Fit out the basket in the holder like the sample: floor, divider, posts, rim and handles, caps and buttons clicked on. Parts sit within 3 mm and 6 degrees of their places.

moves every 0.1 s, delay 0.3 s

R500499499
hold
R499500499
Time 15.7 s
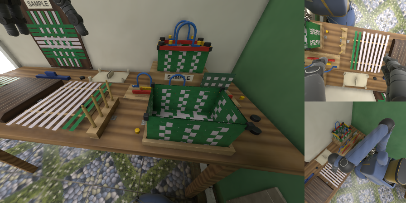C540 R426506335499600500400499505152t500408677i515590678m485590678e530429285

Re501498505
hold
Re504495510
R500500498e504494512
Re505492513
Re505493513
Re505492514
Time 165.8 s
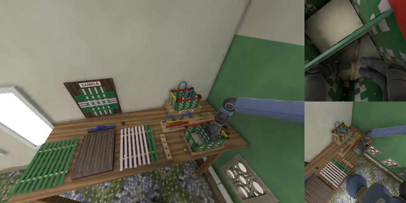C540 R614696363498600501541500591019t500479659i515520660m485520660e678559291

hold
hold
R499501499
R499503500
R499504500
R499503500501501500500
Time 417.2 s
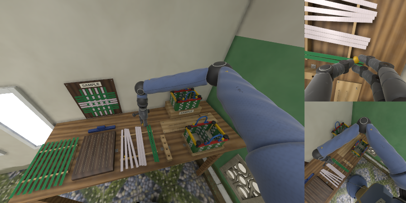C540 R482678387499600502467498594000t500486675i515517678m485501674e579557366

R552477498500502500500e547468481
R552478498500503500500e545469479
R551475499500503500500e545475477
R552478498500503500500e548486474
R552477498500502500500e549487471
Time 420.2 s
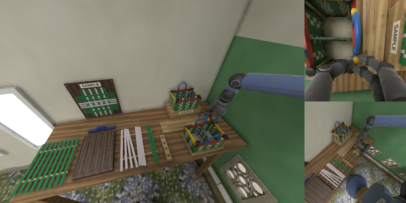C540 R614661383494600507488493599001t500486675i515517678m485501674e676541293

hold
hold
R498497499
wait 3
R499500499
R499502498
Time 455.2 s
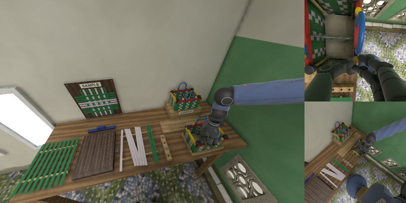C540 R586663337505600495519494402001t500485676i515516678m485501674e669531303

R499503499
R499503499
R498502499
hold
hold
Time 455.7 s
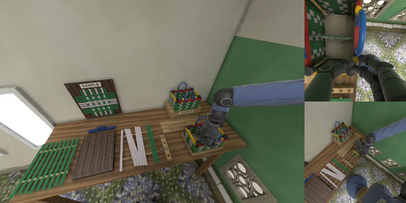C540 R586665337505600495519494402001t500485676i515516678m485501674e669532303

hold
Rt500505498i500491497
Rt500501500i500499500
Rt500498500i500501500m500502500
Rt500497500i500503500m500503500
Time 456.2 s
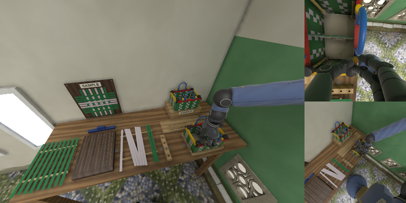C540 R586665337505600495519494402001t500485676i515516679m485501674e669532304

Rt500496499i500503499m500505500
Rt500495500i500504499m500512502
Ri500502499m500513503
Rt500498501i500499500m500512504
Rm500508502
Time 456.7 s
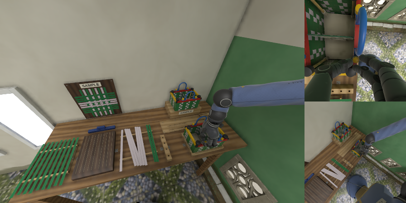C540 R586665337505600495519494402010t500481676i515520678m485506674e669532304

Rm500505501
R499494499m500503501
R499486499501500501500
R501483495503500502500
R505487489504500504500
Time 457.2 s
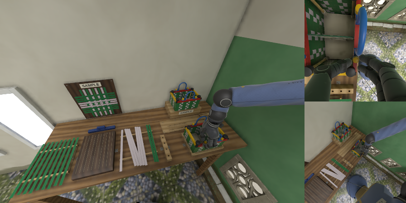C540 R586665337505600495519494402018t500479677i515520678m485518677e669532304

R507492485503500504500
R508496486
R504499490e510503484
R500499495
hold
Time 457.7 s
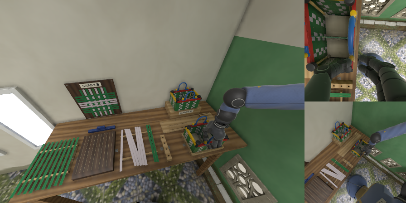C540 R589660333500600500519500402018t500479677i515520678m485519678e677534290

R499499499
hold
R500500498501500500500
R500502498
R500504499
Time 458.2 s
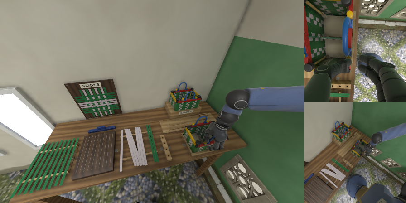C540 R589660331500600500520500402018t500479677i515520678m485519678e678533289

R499505500500499500500
R499506500
R499506499e502510497
R499508499e503514497
R499510499t500496502e503517498
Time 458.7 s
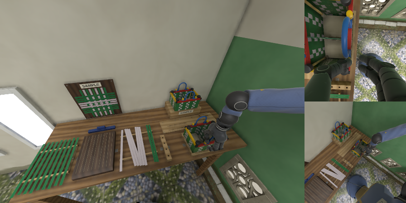C540 R590662332500600501520501402017t500480676i515520678m485519678e678535289

R498510499t500494503e504513499
Rt500492504
R499507497t500490505
R499502496t500489506
R499498496t500488506
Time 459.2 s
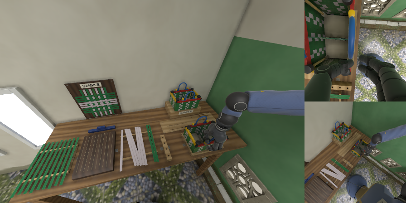C540 R590664333500600502520502402012t500485673i515520678m485519678e679539288

R499495497t500489505
R499495497t500491503
Rt500495501
Rt500500499
Rt500506498
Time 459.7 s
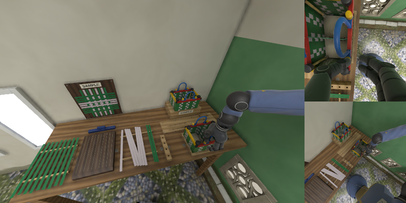C540 R590662332500600501520501402023t500473679i515520678m485519678e679539287

Rt500507498
Rt500505498
hold
Rt500501499
hold
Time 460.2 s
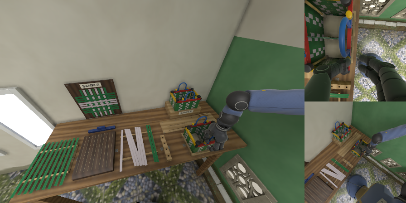C540 R590662331500600500520500402020t500477678i515520678m485519678e679539287

hold
R499498499t500493500i500507500m500507500
R499495500500501500500
R499486500500503500500
R499477501500507500500
R499472505500512500500
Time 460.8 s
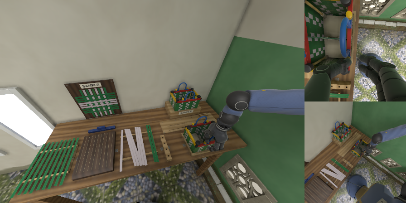C540 R590661331500600500520500402027t500474677i515524678m485524678e679538287

R500472509500516500500e500487493
R501473513500518500500
R501475515500518500500
R501478516500518500500
R501480517500518499500
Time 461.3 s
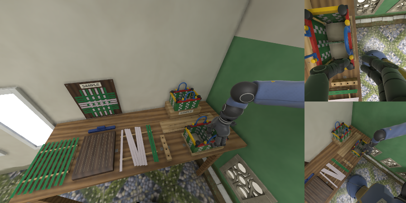C540 R590649335500600501501501400032t500472677i515526678m485526678e679533285

R502481518500519499500
R501482518500519500500
R501483517500518500500e498494502
R502484517500518500500e496490503
R502484518500518500500e494484503
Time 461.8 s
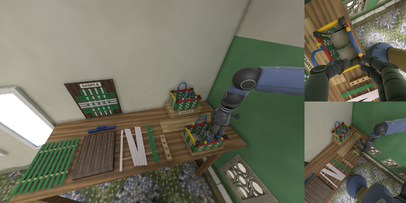C540 R592638344500600501467500405032t500472677i515526678m485526678e678528286

R502484518500518499500e494481503
R502483518501518499500e494485503
R501483518500518500500
R502483519500518500500
R502484518500518500500
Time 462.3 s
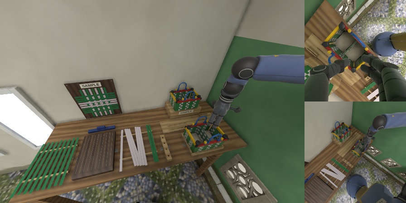C540 R594631353500600500439500421032t500472677i515526678m485526678e675521288

R502483519501518499500e493486504
R501483519501518499500e490478504
R501481520500519500500e490481505
R502482521500518500500
R503486523500517500500
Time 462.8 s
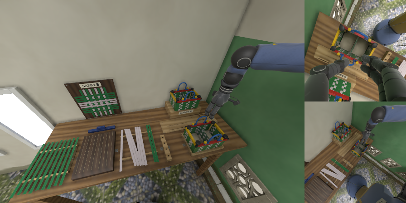C540 R595622364500600500416500445032t500472677i515526678m485526678e671515291

R503491523501516500500
R502499516501513500500
R500505509500509499500
R499504503500505499500
hold
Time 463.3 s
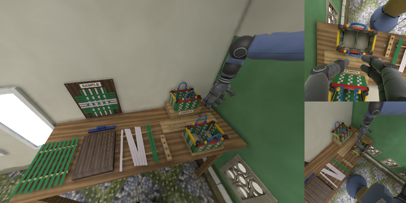C540 R597616376499600500403499476032t500472677i515526678m485526678e667509296

hold
hold
hold
hold
hold
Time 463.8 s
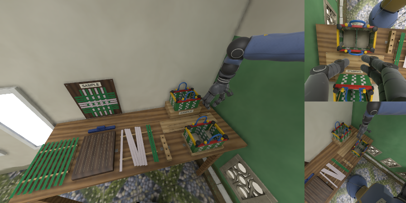C540 R597618377500600500402500480032t500472677i515526678m485526678e666509297

hold
hold
hold
hold
hold
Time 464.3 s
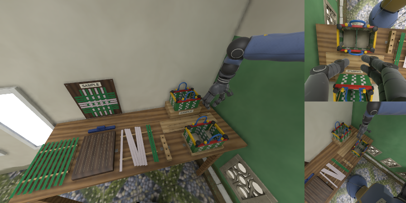C540 R597618377500600500402500480032t500472677i515526678m485526678e666509297

hold
hold
hold
hold
hold
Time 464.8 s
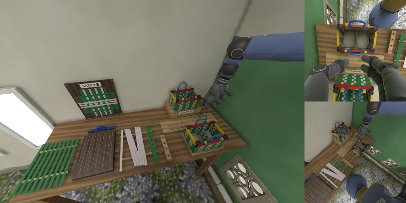C540 R597618377500600500402500480032t500472677i515526678m485526678e666509297

done
